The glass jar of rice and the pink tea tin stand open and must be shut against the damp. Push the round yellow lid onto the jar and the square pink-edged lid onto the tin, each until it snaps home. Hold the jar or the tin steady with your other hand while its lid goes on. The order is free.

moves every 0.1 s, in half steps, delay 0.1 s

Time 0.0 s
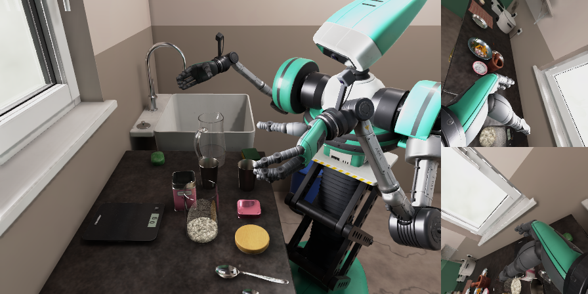C528 R478572515487511401403518515096t515488623i521606624m504606625r487607622l472604602e574617574 L522572384403516519513467594096t515512623i521394624m504394625r487393622l472396602e618625381

hold
Rt500499499i500502499
Rt500492497i500509496m500505498r500503499
Rt499485492i500515491m500514492r500509495l499505497
Rt501480487i500521485m500516489r500515490l499511492
Rt500485488i500515488m500514488r500516488l498517485
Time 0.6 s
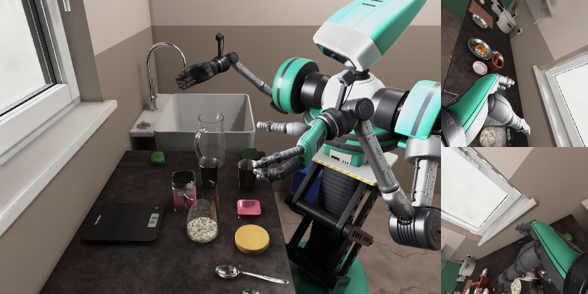C528 R478572515487511401403518515096t515480620i521613621m504612622r487610620l472606601e574617574 L522572384403516519513467594096t515512623i521394624m504394625r487393622l472396602e618625381

Rt500491492i500510491m500509492l499513488
Rm500508494r500508493
Rt500498497r500506495l499504495
Rl499503496
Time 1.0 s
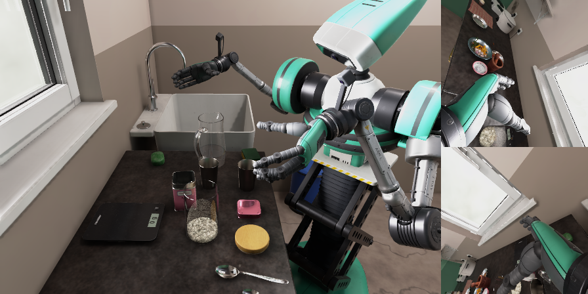C528 R478572515487511401403518515096t515465608i521629608m504628610r487627608l470622587e574617574 L522572384403516519513467594096t515512623i521394624m504394625r487393622l472396602e618625381

Lt500501499i500498499
Lt500508497i500491496m500495498r500498499
Lt499515492i500484491m500490494r500492495l499495497
Lt501520487i500479485m500482487r500485490l499489492
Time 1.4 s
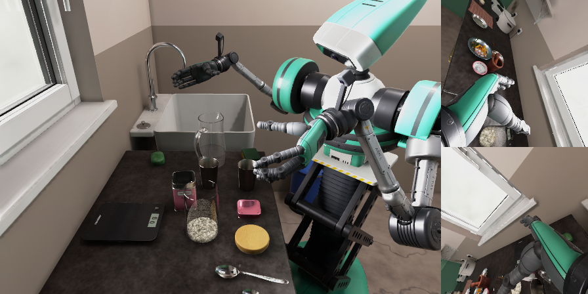C528 R478572515487511401403518515096t515464606i521629607m504631608r487631604l470623586e574617574 L522572384403516519513467594096t515514622i521393624m504393625r487393621l472396602e618625381

Lt501516487i500484488m500482486r500483488l498483485
Lt500510491i500490490l499487488
Lm500493495r500492494
Lt499501498i500498497r500494495l499496495
